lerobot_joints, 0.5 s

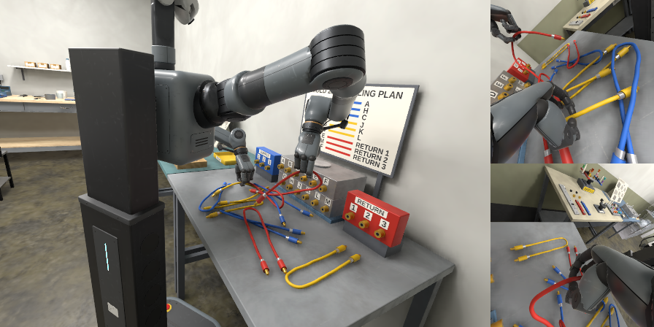R joints 78 131 -95 127 -75 96 8, 253 -413 1026, 19 1 -98, -98 -1 -19, 0, tips 17 36 106, 24 52 107, 6 45 63, -14 43 57. L joints 69 30 -89 82 -64 52 104, 398 -105 862, 1 -1 -100, 55 84 0, 0, tips 18 -35 108, 24 -54 110, 6 -45 63, -14 -43 56. Torso joints 685. Base. Camera -492 -557 1279, 85 43 -30, 47 -88 8
{"right_j1.pos": 77.6, "right_j2.pos": 131.0, "right_j3.pos": -95.1, "right_j4.pos": 127.4, "right_j5.pos": -74.7, "right_j6.pos": 95.9, "right_j7.pos": 7.7, "right_grip.pos": 0, "right_thumb_x.pos": 17.3, "right_thumb_y.pos": 35.8, "right_thumb_z.pos": 106.1, "right_index_x.pos": 24.4, "right_index_y.pos": 52.3, "right_index_z.pos": 107.3, "right_middle_x.pos": 5.6, "right_middle_y.pos": 45.1, "right_middle_z.pos": 63.0, "right_ring_x.pos": -13.6, "right_ring_y.pos": 43.1, "right_ring_z.pos": 56.6, "left_j1.pos": 69.3, "left_j2.pos": 30.5, "left_j3.pos": -88.6, "left_j4.pos": 81.5, "left_j5.pos": -63.9, "left_j6.pos": 51.6, "left_j7.pos": 103.6, "left_grip.pos": 0, "left_thumb_x.pos": 18.1, "left_thumb_y.pos": -34.5, "left_thumb_z.pos": 107.7, "left_index_x.pos": 24.5, "left_index_y.pos": -53.6, "left_index_z.pos": 109.6, "left_middle_x.pos": 5.6, "left_middle_y.pos": -44.9, "left_middle_z.pos": 63.2, "left_ring_x.pos": -13.6, "left_ring_y.pos": -42.8, "left_ring_z.pos": 56.1, "t1.pos": 685.5, "forward.pos": 0.0, "left.pos": 0.0, "turn_left.pos": 0.0}

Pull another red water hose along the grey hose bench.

{"right_j1.pos": 77.6, "right_j2.pos": 131.1, "right_j3.pos": -95.1, "right_j4.pos": 127.5, "right_j5.pos": -74.6, "right_j6.pos": 96.0, "right_j7.pos": 7.8, "right_grip.pos": 0, "right_thumb_x.pos": 20.4, "right_thumb_y.pos": 55.6, "right_thumb_z.pos": 96.4, "right_index_x.pos": 23.4, "right_index_y.pos": 35.3, "right_index_z.pos": 95.7, "right_middle_x.pos": 5.6, "right_middle_y.pos": 45.1, "right_middle_z.pos": 63.0, "right_ring_x.pos": -13.5, "right_ring_y.pos": 43.2, "right_ring_z.pos": 56.6, "left_j1.pos": 69.3, "left_j2.pos": 30.6, "left_j3.pos": -88.6, "left_j4.pos": 81.7, "left_j5.pos": -63.9, "left_j6.pos": 51.6, "left_j7.pos": 103.6, "left_grip.pos": 0, "left_thumb_x.pos": 20.9, "left_thumb_y.pos": -54.9, "left_thumb_z.pos": 95.5, "left_index_x.pos": 23.5, "left_index_y.pos": -32.6, "left_index_z.pos": 93.8, "left_middle_x.pos": 5.6, "left_middle_y.pos": -44.7, "left_middle_z.pos": 63.8, "left_ring_x.pos": -13.4, "left_ring_y.pos": -42.2, "left_ring_z.pos": 56.7, "t1.pos": 685.6, "forward.pos": 0.0, "left.pos": 0.0, "turn_left.pos": 0.0}
